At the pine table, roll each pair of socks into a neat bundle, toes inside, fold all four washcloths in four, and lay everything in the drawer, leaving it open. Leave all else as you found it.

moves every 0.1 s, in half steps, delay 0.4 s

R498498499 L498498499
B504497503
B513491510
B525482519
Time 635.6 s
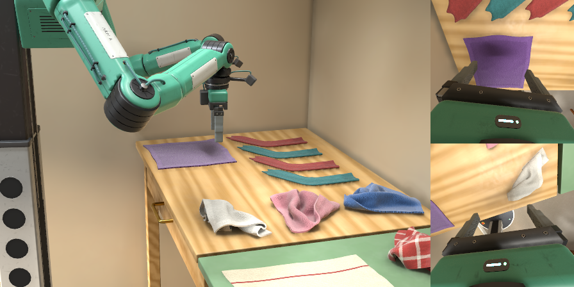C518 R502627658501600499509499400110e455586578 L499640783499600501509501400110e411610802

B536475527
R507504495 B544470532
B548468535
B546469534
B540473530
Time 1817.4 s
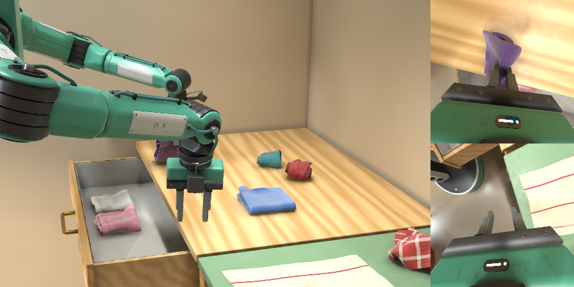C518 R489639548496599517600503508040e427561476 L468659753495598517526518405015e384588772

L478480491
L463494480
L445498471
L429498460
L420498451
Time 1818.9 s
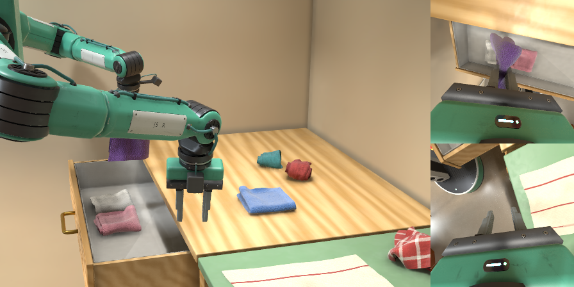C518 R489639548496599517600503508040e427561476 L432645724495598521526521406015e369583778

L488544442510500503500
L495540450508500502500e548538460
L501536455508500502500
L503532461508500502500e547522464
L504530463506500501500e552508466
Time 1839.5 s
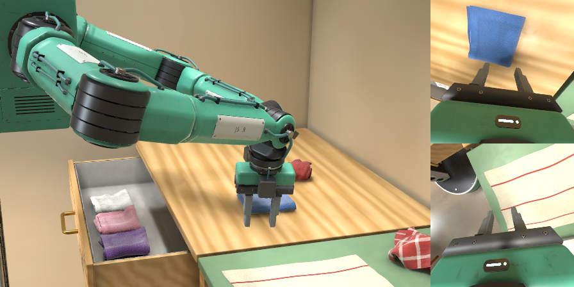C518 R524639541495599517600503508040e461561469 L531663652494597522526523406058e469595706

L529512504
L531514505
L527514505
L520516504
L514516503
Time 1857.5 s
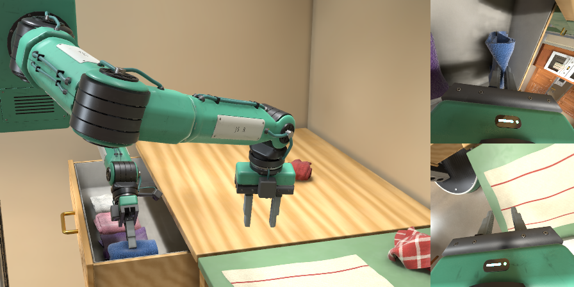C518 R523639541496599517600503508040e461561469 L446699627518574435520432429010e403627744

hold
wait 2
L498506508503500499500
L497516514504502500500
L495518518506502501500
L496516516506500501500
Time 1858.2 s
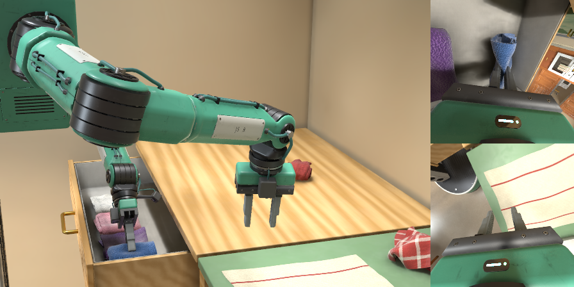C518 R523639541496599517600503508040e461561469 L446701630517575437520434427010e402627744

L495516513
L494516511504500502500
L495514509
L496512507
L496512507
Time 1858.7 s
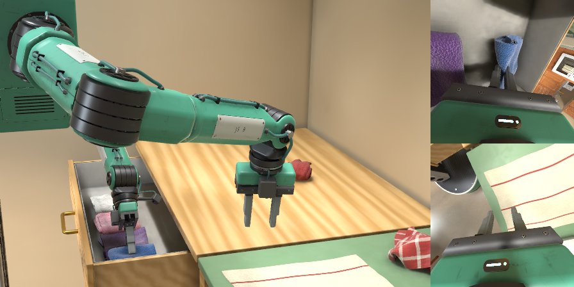C518 R523639541496599517600503508040e461561469 L445706633517578440520437425010e402627745

L496510507
hold
hold
L499500502
hold
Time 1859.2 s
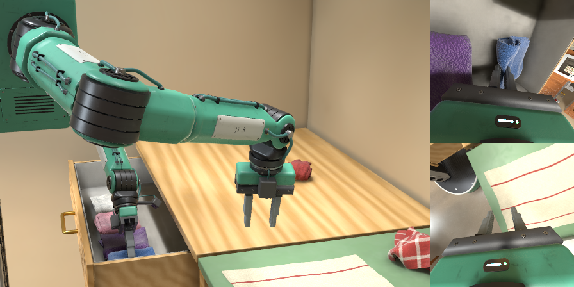C518 R523639541496599517600503508040e461561469 L444709635516579440520438424010e402627745

L499500502501500498510
L498498499
L499498497
L499496497500500500497
L498496499500500500509
L498496499
L498496499500500500509
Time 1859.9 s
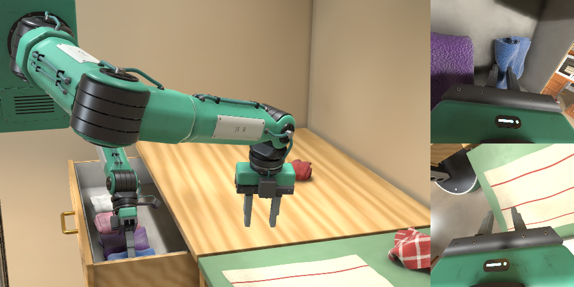C518 R523639542496599517600503508040e461561469 L444709635516579441520438424020e401627744

hold
L499496502
L498494504498498499500
L495494509e504490509
L495494513498500499500e504486514
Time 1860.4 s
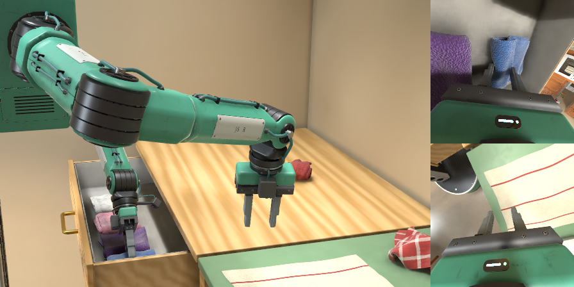C518 R523639541496599517600503508040e461561469 L444709635516579441520439424038e401627744

L495494518496500498500
L492492519496500500500
L492490519
L494486520
L492480519503500499500
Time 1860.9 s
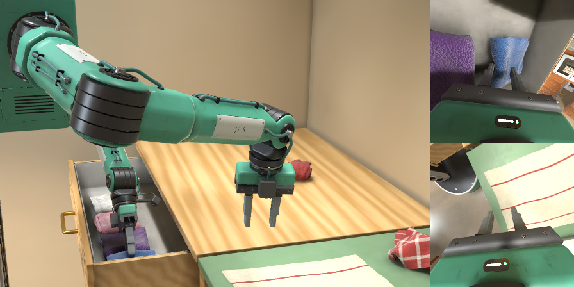C518 R523639541496599517600503508040e461561469 L444707637517578440520437425038e401625747

L492474519
L493468517504500502503
L495468518506500501500
L497468514508502502500
L498468512512500504500
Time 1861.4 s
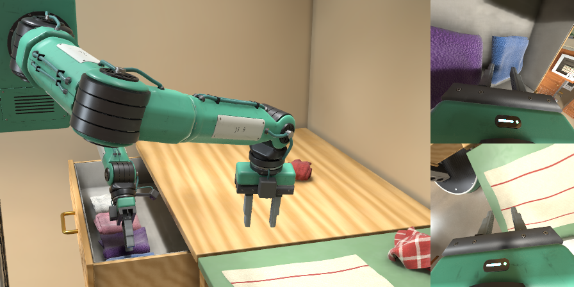C518 R523639542496599517600503508040e461561469 L442703642517578440520437425038e399621751

L500466513516500504504
L500466513516500504500
L501464512516500504503e522488505
L502464513516500504500
L505462512516500504500
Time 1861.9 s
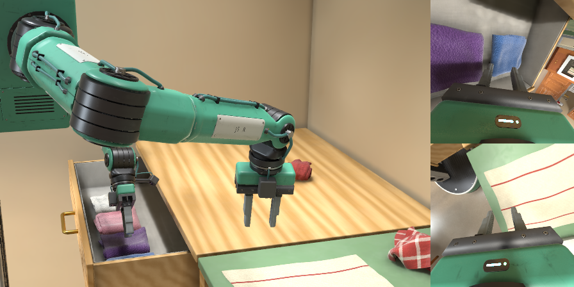C518 R523639542496599517600503508040e461561469 L442694646515584447522445419045e399617755

L506462510516500504500
L507464508514500503500
L504478505510500503500
L501492503504502502503
hold
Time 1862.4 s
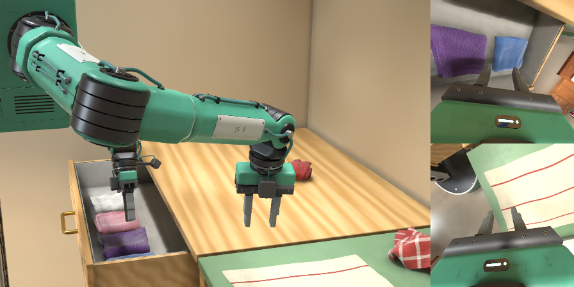C518 R523639542496599517600503508040e461561469 L443686649512591459524458413048e403615755

L497500501
hold
hold
hold
hold
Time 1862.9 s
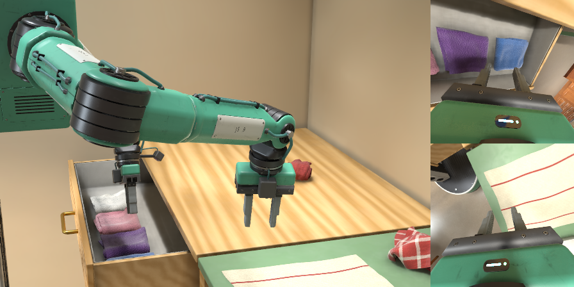C518 R523639542496599517600503508040e461561469 L444682649510593464524463410051e407614754

L509482487504500505503
L523464474509500509504
L531458467512502511500
L532462469513502514500
L534466470511502513500e580498456
L535472473511502513505
L538480475512502511500
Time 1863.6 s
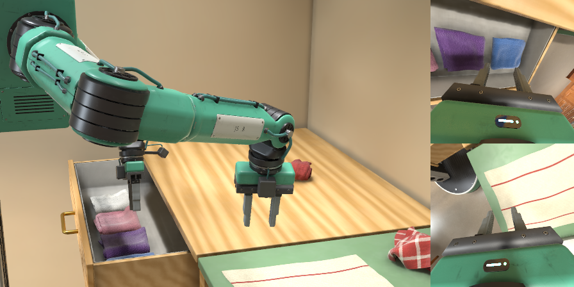C518 R523639542496599517600503508040e461561469 L449676645504595469526469408055e417616749

L539484473511502513500
L541490474510502512500
L543496475505502512504
L546498477503502511500
L547500480503502511500
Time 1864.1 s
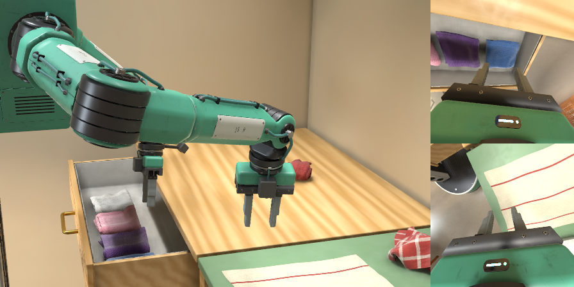C518 R523639542496599517600503508040e461561469 L459669637492598480527483405060e436616736

L551500480503500511500
L553500481505500512503
L556502480505502512500
L558504481503502511500
L561506483503502511500
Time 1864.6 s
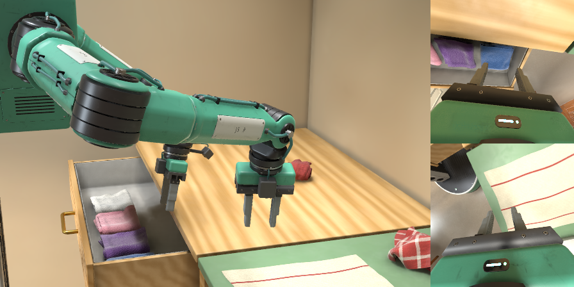C518 R523639542496599517600503508040e461561469 L471669631482597484527489404064e445615727

L562508485503500511503
L566510487503500511500
L561512487503502511500e534482441
L538506493
L513500498
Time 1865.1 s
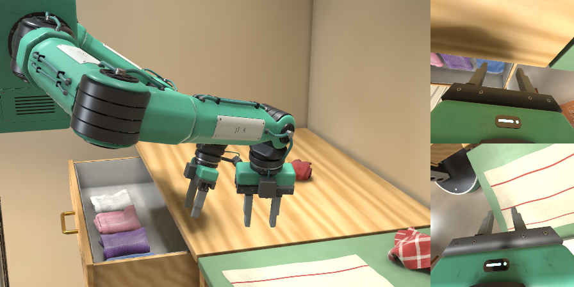C518 R523639541496599517600503508040e461561469 L489671626469594488527497404070e457612711

hold
hold
hold
hold
L517484532501504489503
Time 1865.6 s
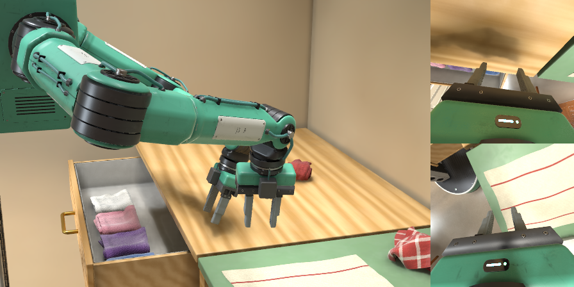C518 R523639541496599517600503508040e461561469 L498672624464593490526500404070e462610703

L534468563501510478504
L543460577501512473500
L544462575502512474500
L545466574502512474500
L546470572502512474504
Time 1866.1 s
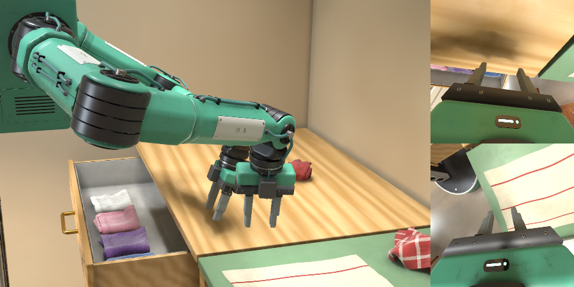C518 R524639541496598517600503508040e461561469 L501670628469595491524499403074e462609705

L546474572502512474500e490466553
L546476572501512473500
L546482575500512475500
L547486573501512476503
L547492573505512478500
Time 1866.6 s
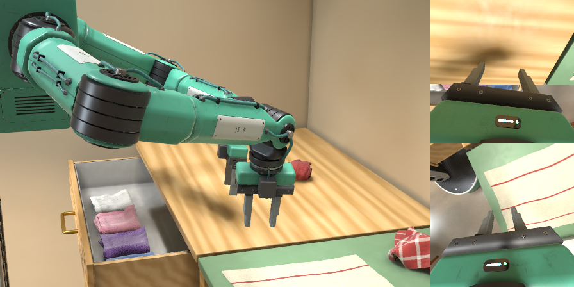C518 R523639541496599517600503508040e461561469 L514661650494600496511496401078e459599725

L548496571506514480500
L550498572508514486500
L550498572509514487500e499480515
L551500570509514487500e501480512
L550500572510514490503
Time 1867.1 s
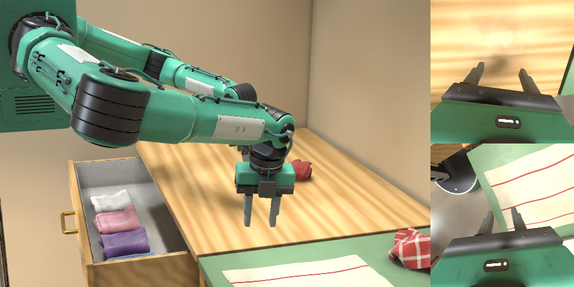C518 R523639542496599517600503508040e461561469 L527658670515599498498498400081e454594736

L552502573510514490500
L553504571508514489500
L553504571508516489500
L553504571511516488500
L556508570511514488500
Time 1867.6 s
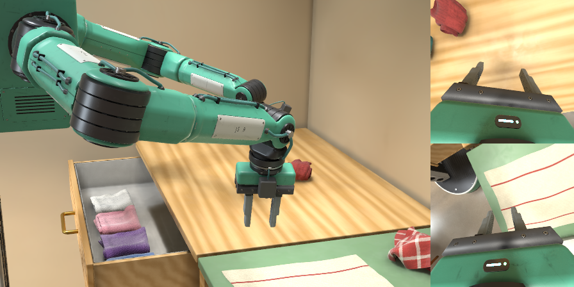C518 R523639541496599517600503508040e461561469 L542658689525597504485508401084e453589740

L556510570509514487503e512496490
L556512570509514487500e514496487
L551512566508512489500
L532508542506508494500
hold
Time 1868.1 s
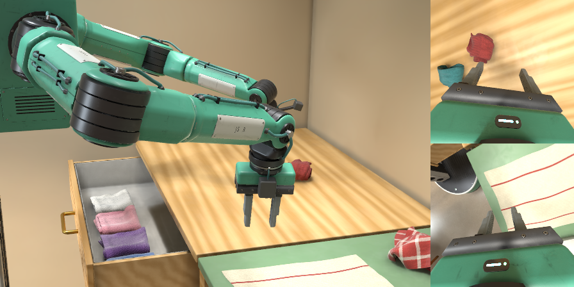C518 R523639541496599517600503508040e461561469 L557661708535593508472519406087e454588740

L498496499
hold
hold
hold
hold
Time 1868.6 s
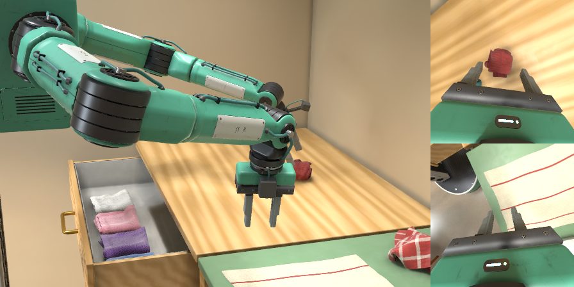C518 R523639541496599517600503508040e461561469 L564663718540591510467524409087e455588738

L496500500
hold
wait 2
L502502505499500497503
L506508510499500497507
L508512511
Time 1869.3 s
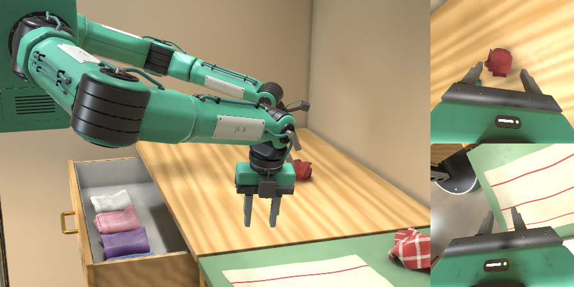C518 R523639541496599517600503508040e461561469 L564663717540591510468524409087e455588738

L509514509
L507516508
L506516506
L507516504
L509520505
L509522505
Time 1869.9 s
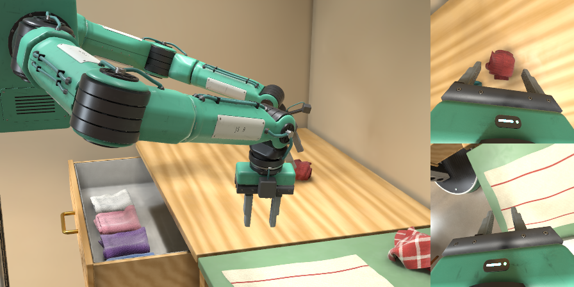C518 R523639541496599517600503508040e461561469 L566666719541591509468524408094e456590735

L508522502
L508522502
L508524502
L503514504
hold
